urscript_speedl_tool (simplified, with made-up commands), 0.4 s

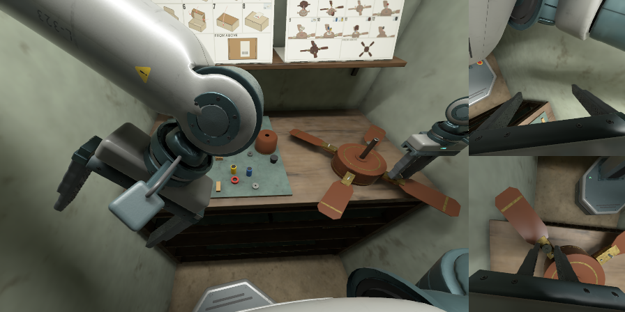R 580 484 363, 0 100 -1, -100 0 -1, 38. L -191 267 110, -70 70 -12, -71 -68 16, 128. Base. Camera 557, 0 73 68, 100 0 0

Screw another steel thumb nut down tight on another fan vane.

right: speedl(in_tool([0.000, 0.000, 0.002, 0.00, -0.02, 0.27]), a=5)
right: rq_move(255)
left: speedl(in_tool([0.000, 0.000, 0.000, 0.00, 0.00, 0.00]), a=5)
left: rq_move(0)
set_base([0.000, 0.000, 0.000])
